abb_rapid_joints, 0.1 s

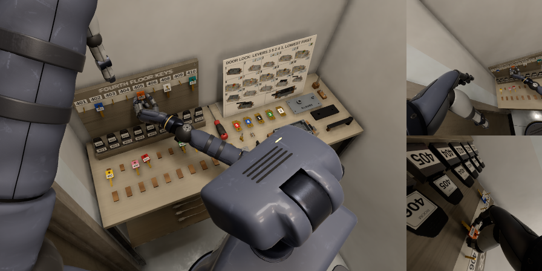R joints 19 14 -20 86 -66 -6 -13, 708 -193 219, 89 -41 20, 42 91 0, 15, tips 15 25 124, 15 68 126, 6 44 74, -10 41 66, -22 39 59. L joints 155 12 -91 59 112 -108 50, 412 48 762, 0 0 -100, -100 0 0, 96, tips 15 12 123, 21 -106 124, 4 -106 125, -13 -107 122, -28 -104 102. Torso joints 817. Base. Camera 53 176 1061, 37 -40 -84, -73 -69 1
T_ROB_R: MoveAbsJ [19.1,14.0,-19.7,86.4,-65.6,-5.5,-13.1], vmax, fine, tool0;
T_ROB_R: g_MoveTo 15.3;
T_ROB_R: Set_thumb [14.8,25.4,124.4];
T_ROB_R: Set_index [15.1,67.8,125.8];
T_ROB_R: Set_middle [6.2,43.5,73.8];
T_ROB_R: Set_ring [-10.1,40.6,66.1];
T_ROB_R: Set_little [-21.8,39.4,59.2];
T_ROB_L: MoveAbsJ [155.0,12.3,-91.0,59.1,111.7,-108.0,50.1], vmax, fine, tool0;
T_ROB_L: g_MoveTo 96.0;
T_ROB_L: Set_thumb [15.0,12.0,123.1];
T_ROB_L: Set_index [21.1,-105.7,124.2];
T_ROB_L: Set_middle [4.0,-106.2,125.3];
T_ROB_L: Set_ring [-12.5,-106.9,121.5];
T_ROB_L: Set_little [-28.1,-104.4,102.2];
Set_torso [816.7];
Set_base [0.0,0.0,0.0];

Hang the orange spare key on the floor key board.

T_ROB_R: g_MoveTo 8.7;
T_ROB_R: Set_thumb [14.8,29.4,124.3];
T_ROB_R: Set_index [15.1,60.8,125.8];
T_ROB_R: Set_middle [6.1,43.6,74.0];
T_ROB_R: Set_ring [-10.1,40.7,65.9];
T_ROB_R: Set_little [-21.6,39.5,59.3];
Set_base [0.1,0.0,0.0];
